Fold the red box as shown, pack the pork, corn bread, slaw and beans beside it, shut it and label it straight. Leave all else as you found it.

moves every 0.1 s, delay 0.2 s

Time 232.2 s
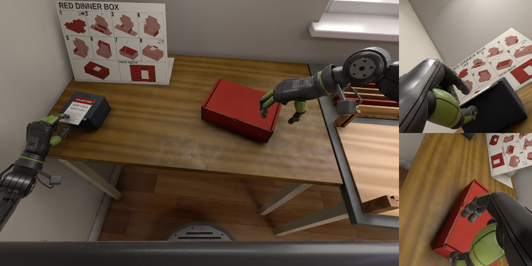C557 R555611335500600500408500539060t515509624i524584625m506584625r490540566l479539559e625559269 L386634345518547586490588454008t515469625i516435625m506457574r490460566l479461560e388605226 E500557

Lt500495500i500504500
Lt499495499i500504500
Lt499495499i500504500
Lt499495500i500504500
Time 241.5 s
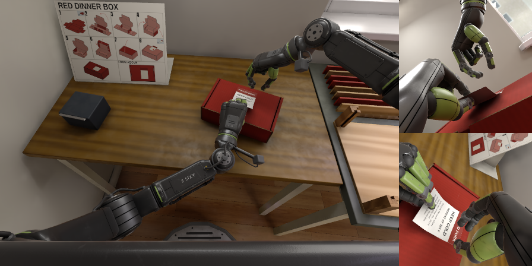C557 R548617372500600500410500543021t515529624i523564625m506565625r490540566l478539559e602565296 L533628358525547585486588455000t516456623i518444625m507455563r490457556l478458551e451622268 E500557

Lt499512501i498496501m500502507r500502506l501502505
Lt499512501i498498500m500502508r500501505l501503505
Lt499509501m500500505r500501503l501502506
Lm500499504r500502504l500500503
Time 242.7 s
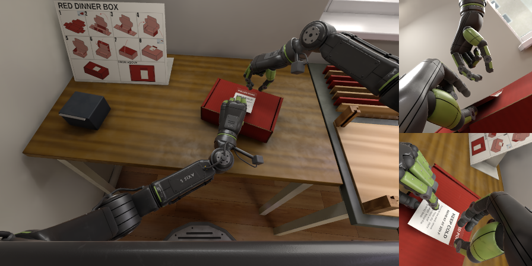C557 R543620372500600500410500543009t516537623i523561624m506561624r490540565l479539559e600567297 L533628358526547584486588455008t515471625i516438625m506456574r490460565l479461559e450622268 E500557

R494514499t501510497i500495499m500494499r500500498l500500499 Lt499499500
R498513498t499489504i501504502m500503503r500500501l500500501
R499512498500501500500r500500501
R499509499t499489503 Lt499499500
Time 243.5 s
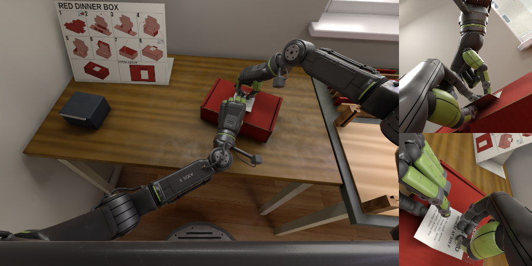C557 R539629372500600501410499544007t516536623i523558624m506559624r490540566l478539559e597570299 L532628358526547584486588455007t515470625i516438625m506456574r490460566l479461559e450622269 E500557

Rt498493501i501507502m501505502
Rt498492501m501505502
Ri501508502 L498499497
Rt498493502 L496499493
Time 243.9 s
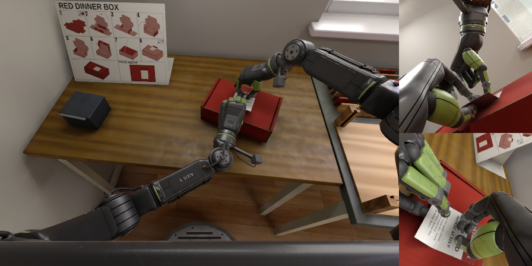C557 R539629372500600501410499544009t516535624i523558624m506560624r490540566l478539559e597570299 L533628358526547584486588455006t515468624i516438625m506456574r490460566l479461559e450622269 E500557

Ri501508503m500505503 L494498487
Rm500505503 L491497481e486505491
Rt498494501i501508502 L490498481500503500500e480504493
Rm500505502 L491497484500510500500t501500500e473501496
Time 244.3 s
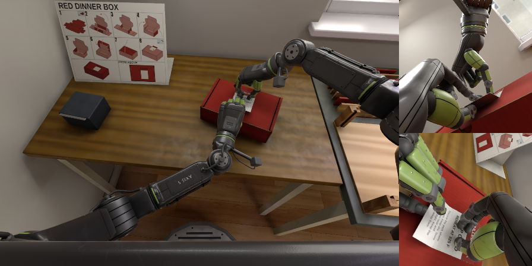C557 R539629372500600501410499544013t515532625i523560625m506561625r490540566l478539559e597570299 L531628355527547584486588455005t514468624i516438625m506456574r490460566l479461559e446623266 E500557

L491498486500514500500e467498500
L490498486500515499500
R500504498t499497501i501505501 L491502486500516499500
R500498499 L492509487501516500500
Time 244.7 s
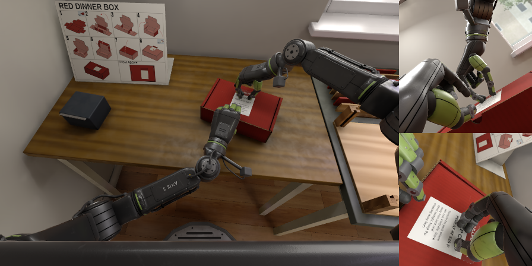C557 R539629373500600501410499544016t515531625i524563626m506561625r490540566l478539559e598570299 L528627348539547579479588458005t515468624i516438625m506456574r490460566l479461559e433623266 E500557

R502495504i501504501 L495514493501516500500
R505494512t500501499i501500500 L499514502500515500500
R506497513t501504499i499495499m500499500 L502509508500513500500
R503504507m500496499 L504504510500511500500
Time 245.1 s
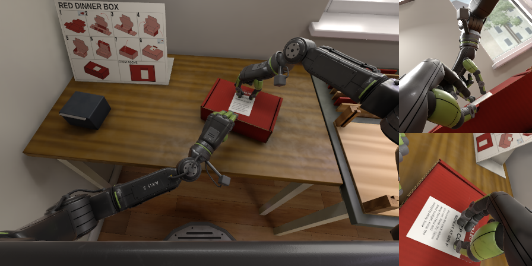C557 R541628375500600500410500544023t514528625i525567627m506566627r490540566l478539559e596570300 L526632343558547567469589465005t515468624i516438625m506456574r490460566l479461559e423618271 E500557

R500507501i499496499m500496498 L503500508499508500500
R501505498 L501498504499504500500
R501504495m500499500
R498504490i500499500m500499500
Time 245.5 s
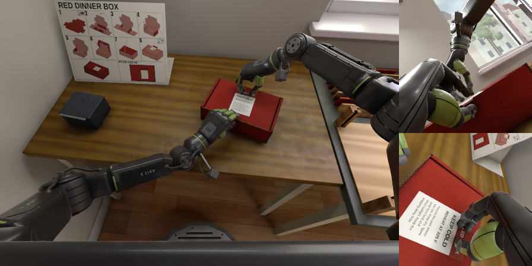C557 R541629377500600500410500544015t515532625i524562626m506562625r490540566l478539559e594570301 L528633346566547559465588468005t515468624i516438625m506456574r490460566l479461559e422612279 E500557

R494505484t501500500
R492505479t502499500
R491505477t503499500
R491505477
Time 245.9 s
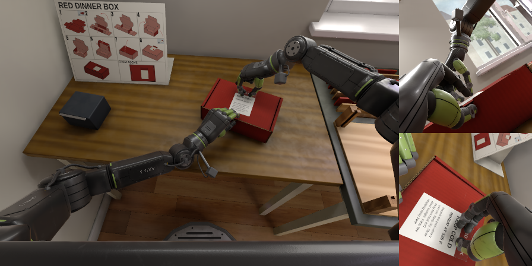C557 R540629373500600501410500544012t513534624i523560625m506560625r490540566l478539559e598571298 L528633346566547559465588468006t515468624i516438625m506456574r490460566l479461559e422612280 E500557

R490505476t502499501e510498493
R490505476i501502500m500501501 Lt499500501
R490505476t502498501i501503500
R490505476m500502501
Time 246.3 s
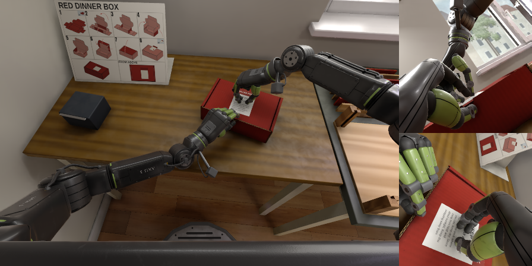C557 R536629365500600501410500544011t515533624i523559625m506560625r490540566l478539559e603569295 L528633347566547559465588468006t515468624i516438625m506456574r490460566l479461559e422612280 E500557

R492505480
R496505488i500499501 L500500500
Rt503498501
R500504496i499499500m500502501
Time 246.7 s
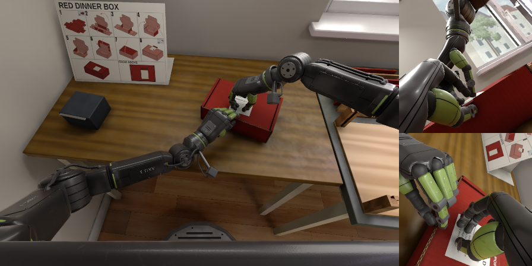C557 R533629357500600501410500544013t514533624i524562625m506560625r490540566l478539559e605569293 L528633347566547559465588468006t515468625i516438625m506456574r490460566l479461559e422612280 E500557

Lt499500499
R501501498t502488500i500511499m500513500
R502494502499501500500t502480500i500516500m500520500
R506488513t501479499i500513500m500521499
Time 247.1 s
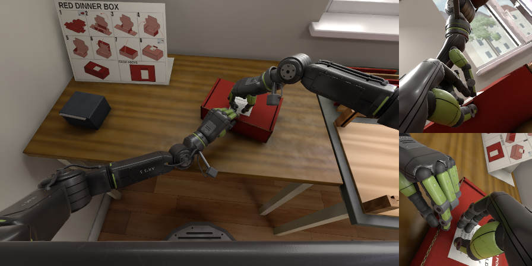C557 R533629357500600500410500544017t516531625i523563625m506563625r490540566l478539559e605569293 L528633347566547559465588468005t515468624i516438625m506456574r490460566l479461559e422612280 E500557

R513487529t499492499m500509499
R518494540t498501499m500498500 Lt500501500
R520501545t498505500 L499499499
R516506537m500495500
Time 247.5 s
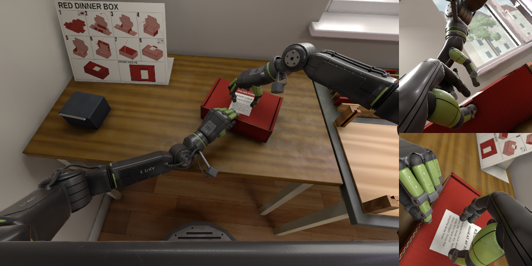C557 R538626368500600500411500545049t516515624i523576625m506580625r490540566l478539559e600569297 L528633347566547559465588468006t514468624i516438625m506456574r490460566l479461559e422612280 E500557

R508510517m500498500e484501510
R502509503e494501503
hold
R500504495
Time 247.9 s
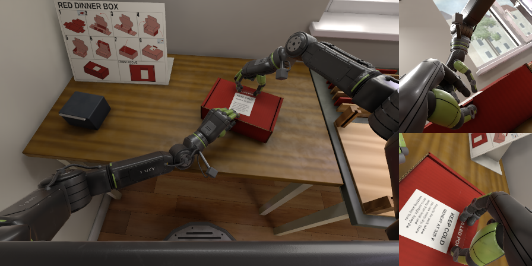C557 R542629378499600500411499545043t515518624i523575625m506575625r490540566l478539559e593570301 L528633346566547559465588468006t515468624i516438625m506456574r490460566l479461559e422612279 E500557

R497504490m500500501
R494504484
R492505479
R491505477
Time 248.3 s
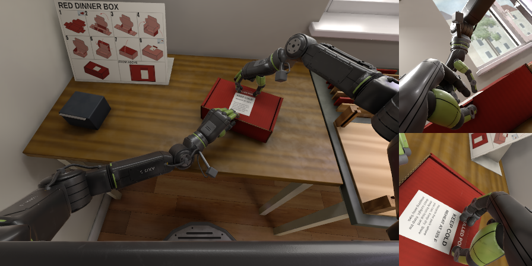C557 R541629376500600501411499545042t514518624i523576625m506575625r490540566l478539559e596570300 L528633346566547559465588468006t515468624i516438625m506456574r490460566l479461559e422612279 E500557

R490505476m501502501
R489505476i501500500
R489505476t502499500
R490505476
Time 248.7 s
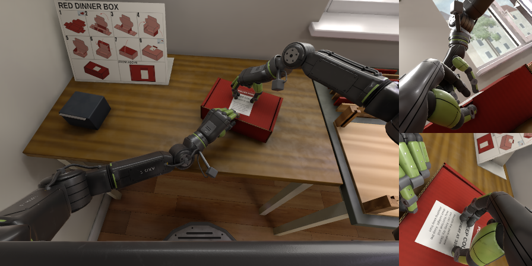C557 R537629368500600501411499545042t514518624i524576625m506574625r490540566l478539559e601570296 L528633346566547559465588468006t515468624i516438625m506456574r490460566l479461559e422612280 E500557

R490505475t502499501m500503502
R492505479t502500501
R495505487
Ri499500500m501503501
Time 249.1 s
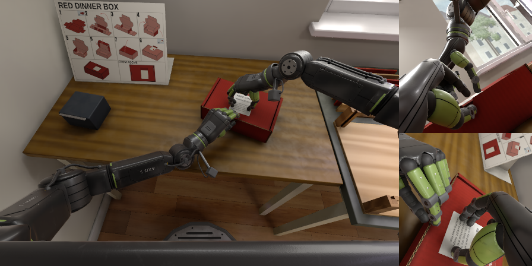C557 R533629359499600501411499545043t515517625i524575625m506575625r490540566l478539559e604570293 L528633347566547559465588468006t515468624i516438625m506456574r490460566l479461559e422612280 E500557

hold
hold
R497505491t502501500 Lt500510500i499489500
R495505487e503498498
R496503488
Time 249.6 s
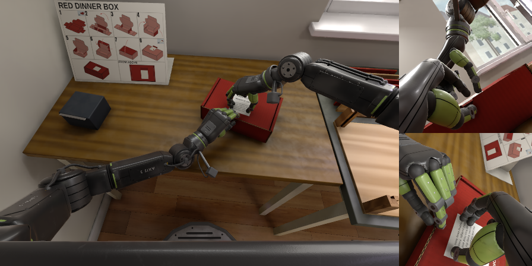C557 R533629358499600501411499545043t515517625i523576625m506576625r490540566l478539559e605570293 L528633347566547559465588468009t515470624i516437625m506456574r490460566l479461559e422612280 E500557

R498501492 L499499498
R499495495 L497499495
R500487496t499500499 L492498491
R507475495m500499500 L476496490
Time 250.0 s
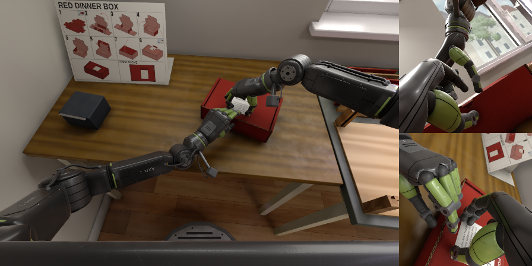C557 R532629355500600500411500545043t516518625i523576625m507577626r490540566l478539559e606568292 L527633346566547559465588468021t515478624i515428625m506456574r490460566l479461559e421612279 E500557

R517466491 L461494493
R524467486m499498499 L453492498500500500500
R529473484 L453491503500499500500
R534480482 L454491506499497501500
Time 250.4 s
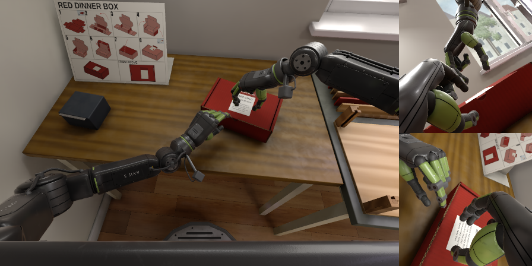C557 R539617352500600500411500545043t516518624i523575625m507577626r490540566l478539559e612563287 L513631343565547559465588468022t515478624i515427625m506456574r490460566l479461559e408608276 E500557

R537485481 L455491507499496501500
R537488480e520489471 L454491508499497500500
R537489480 L454491508500497500500
R537489480 L454491508500497501500
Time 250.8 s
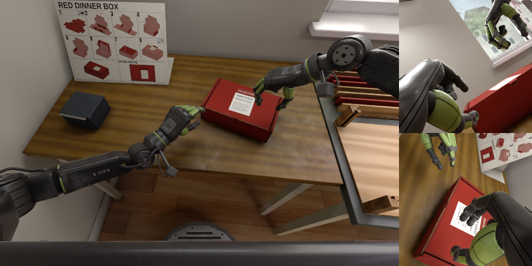C557 R555610344500600500411500545043t516518624i523575625m506576625r490540566l478539559e622559275 L493628347562549561466587465022t515478624i515427625m506456574r490460566l479461559e394599272 E500557

R537490480 L457492507499497501500
R537489480 L473494504
R534489482 L491498500500499500500
R521494488
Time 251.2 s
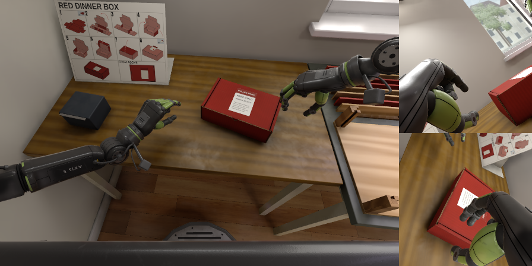C557 R571606336500600500411500545043t516518624i523575625m506576625r490540566l478539559e629555261 L476625350559550563466587463022t515478624i515427625m506456574r490460566l479461559e385591269 E500557

R507498496
hold
hold
hold
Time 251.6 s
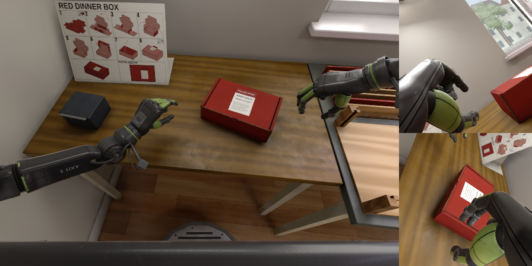C557 R577604334500600500411500545043t515518624i523575625m506576625r490540566l478539559e630554257 L476625350559550564466587463022t515478624i515427625m506456574r490460566l479461559e385591269 E500557

hold
hold
L500499498
hold
L500499499
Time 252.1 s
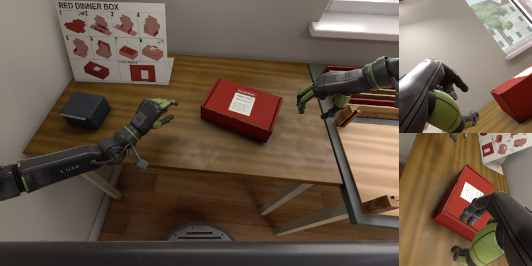C557 R577604334500600500411500545043t515518624i523575625m506576625r490540566l478539559e630554257 L476625350559550564466587463022t515478624i515427625m506456574r490460566l479461559e385591269 E500557

hold
hold
hold
hold
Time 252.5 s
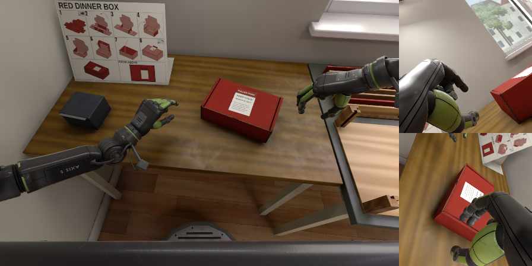C557 R577604334500600500411500545043t515518624i523575625m506576625r490540566l478539559e630554257 L476625350559550564466587463022t515478624i515427625m506456574r490460566l479461559e385591269 E500557

hold
hold
hold
hold
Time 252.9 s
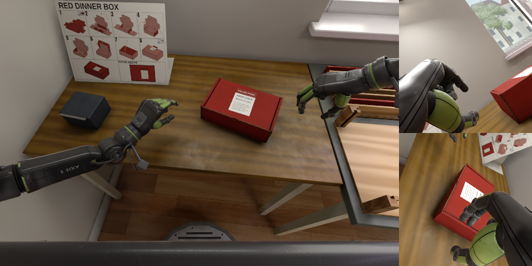C557 R577604334500600500411500545043t515518624i523575625m506576625r490540566l478539559e630554257 L476625350559550564466587463022t515478624i515427625m506456574r490460566l479461559e385591269 E500557

done
